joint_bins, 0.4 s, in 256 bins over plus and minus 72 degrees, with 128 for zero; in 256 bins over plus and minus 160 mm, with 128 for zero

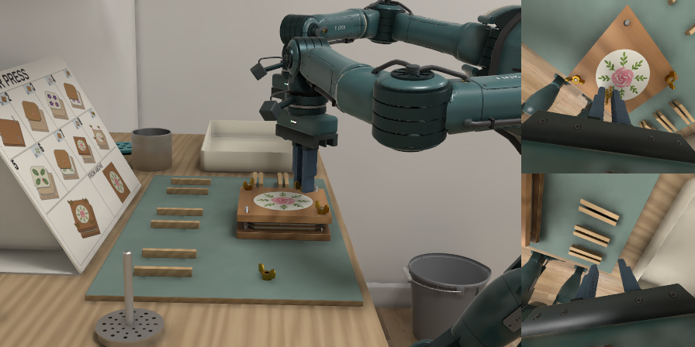R joints 103 52 -101 104 -83 88 16, 457 -241 109, 0 0 -100, 58 -82 0, 36. L joints 85 15 -82 90 -95 96 105, 453 10 84, -1 0 -100, 52 -85 0, 13. Torso joints 311. Base. Camera 530 1041 392, 0 -96 -27, -100 0 2

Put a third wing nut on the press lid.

128 128 128 128 128 128 128 84 127 113 128 123 126 128 180 0 128 128 128 128
